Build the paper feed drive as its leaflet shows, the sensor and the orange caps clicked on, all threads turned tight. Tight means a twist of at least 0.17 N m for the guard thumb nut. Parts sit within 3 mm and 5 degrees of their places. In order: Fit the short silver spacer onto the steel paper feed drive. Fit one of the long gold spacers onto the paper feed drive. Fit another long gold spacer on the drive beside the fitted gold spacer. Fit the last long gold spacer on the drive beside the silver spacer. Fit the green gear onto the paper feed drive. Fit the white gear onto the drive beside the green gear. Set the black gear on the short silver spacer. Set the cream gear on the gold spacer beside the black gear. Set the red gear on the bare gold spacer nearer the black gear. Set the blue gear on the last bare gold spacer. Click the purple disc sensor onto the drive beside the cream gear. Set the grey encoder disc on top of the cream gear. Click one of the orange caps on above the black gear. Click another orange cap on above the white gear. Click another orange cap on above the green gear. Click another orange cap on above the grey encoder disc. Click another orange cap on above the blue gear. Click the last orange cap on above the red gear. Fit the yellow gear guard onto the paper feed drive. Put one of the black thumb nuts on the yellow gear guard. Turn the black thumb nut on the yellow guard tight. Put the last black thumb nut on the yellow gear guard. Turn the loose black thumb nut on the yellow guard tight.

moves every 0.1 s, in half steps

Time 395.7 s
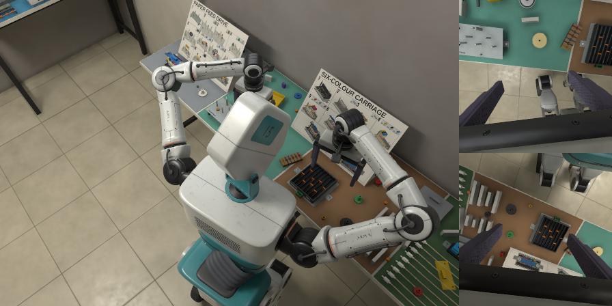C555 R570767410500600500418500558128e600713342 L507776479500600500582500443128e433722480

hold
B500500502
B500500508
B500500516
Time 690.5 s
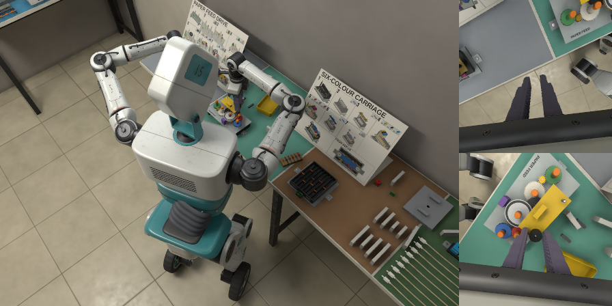C555 R492818532500600500521500598029e543760477 L431807555500600500539500408019e362741524

R500500500502394500500
R500500500500394500500
R500500500500394498500
R500500500500396498500
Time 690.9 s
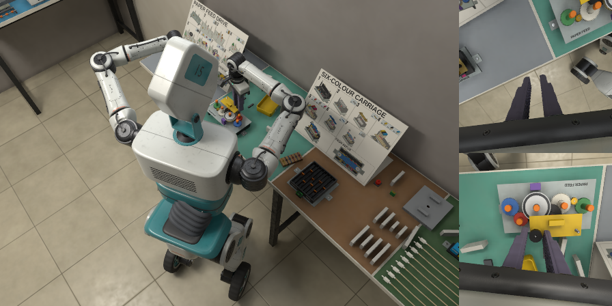C555 R492818531500600500443500583029e543760477 L431807555500600500539500408019e362741524

R500500500500396500500
R500500500500394500500
R500500500500394498500
R500500500500394498500
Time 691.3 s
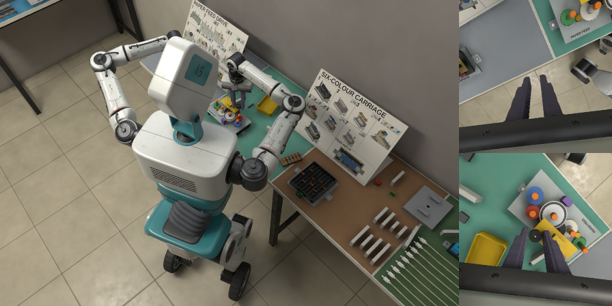C555 R492818531500600500401500516029e543760477 L431807555500600500539500408019e362741524

R500500500500394500500
R500500500500402500500
R500500500500440500500
R500500500500480500500
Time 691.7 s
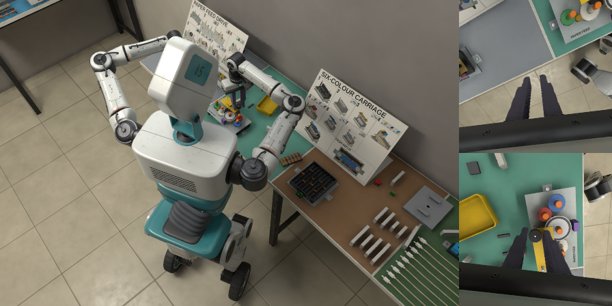C555 R492818531500600500408500460029e543761477 L431807555500600500539500408019e362741524

hold
R500500500500500500471
hold
hold
hold
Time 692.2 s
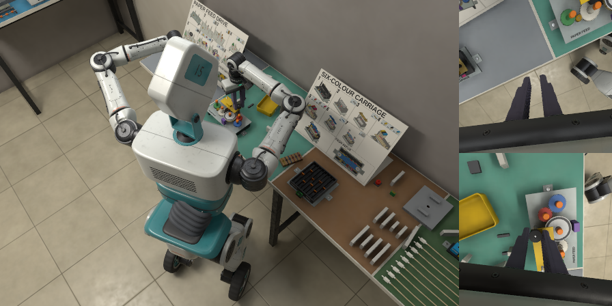C555 R492818532500600500408500460024e543761477 L431807555500600500539500408019e362741524

R500500500500508500500
R500500500500546500500
R500500500500586500500
R500500500500602500500
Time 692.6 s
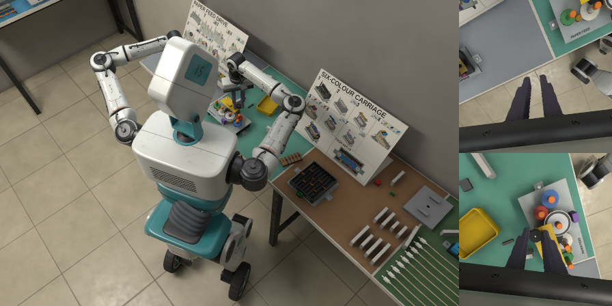C555 R492818532500600500401500483024e543760477 L431807555500600500539500408019e362741524

R500500500500606500500
R500500500500606500500
R500500500500606500500
R500500500500608500500
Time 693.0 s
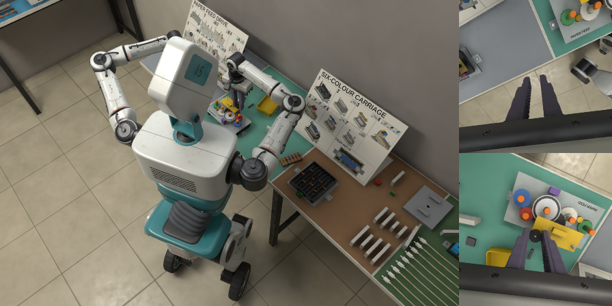C555 R492818532500600500426500567024e543760477 L431807555500600500539500408019e362741524

R500500500500608500500
R500500500500606500500
R500500500500606502500
R500500500500606502500
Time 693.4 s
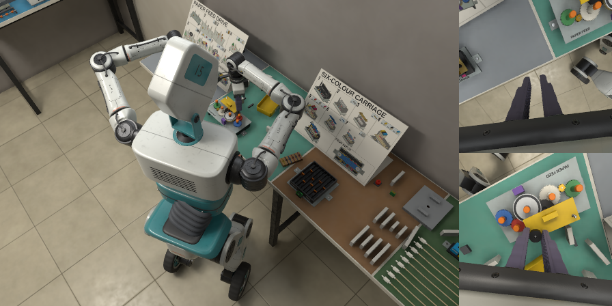C555 R492818532500600500499500600024e543760477 L431807555500600500539500408019e362741524

R500500500500606500500
R500500500500608500500
R500500500500608500500
R500500500500606500500
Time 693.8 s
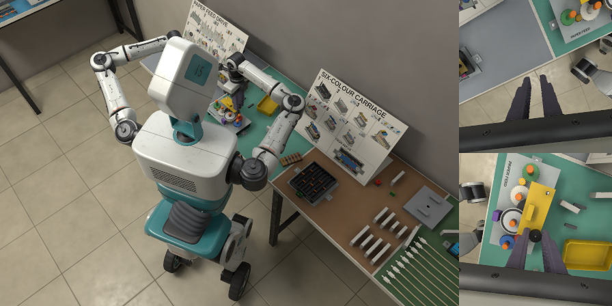C555 R492818532500600500572500569024e542760477 L431807555500600500539500408019e362741524

R500500500500606500500
R500500500500606500500
R500500498500606500500
R500500498500608500500
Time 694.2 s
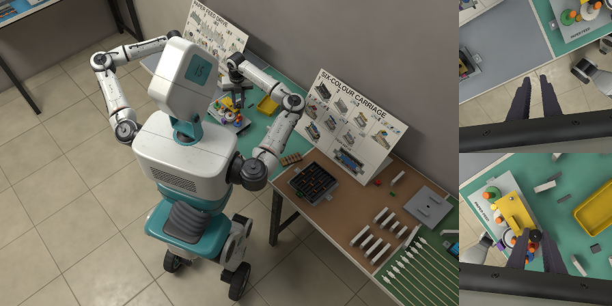C555 R492818532500600500600500496024e543759477 L431807555500600500539500408019e362741524

R500500498500608500500
R500500500500606500500
R500500500500606500500
R500500500500608500500
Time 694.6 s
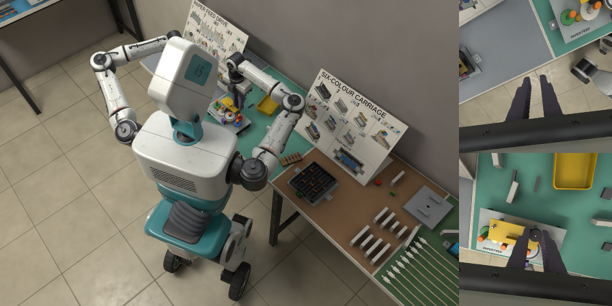C555 R492818531500600500573500432023e543759477 L431807555500600500539500408019e362741524

R500500500500610500500
R502500500500610500500
R502500500500602500500
R502500500500566500500
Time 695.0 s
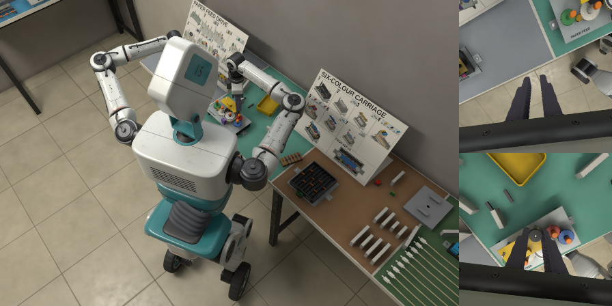C555 R492818532500600500493500400025e543758477 L431807556500600500539500408019e362741524

hold
hold
hold
R500500500500542500500
